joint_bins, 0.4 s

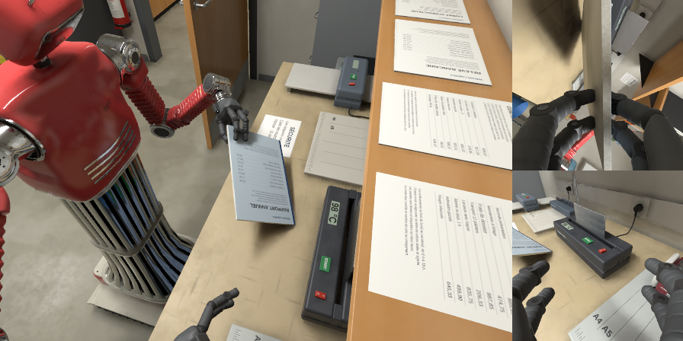R joints 41 57 -22 87 109 -57 40, 632 -334 191, 57 73 -38, 79 -62 1, 110, tips 18 -63 147, 18 63 147, -18 63 147, -18 -63 147. L joints 0 14 16 136 -105 75 -5, 436 169 168, 60 -77 -20, 50 17 85, 0, tips 19 8 146, 18 -8 145, -18 -8 146, -18 9 146. Torso joints 457. Camera 692 -477 816, -19 63 -75, 96 30 0

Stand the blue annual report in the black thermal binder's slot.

128 128 128 128 128 128 128 223 128 128 128 128 128 128 128 128 128 128 128 128 197 141 107 81 144 156 192 0 128 128 128 128 127 129 128 127 129 128 128 128 128
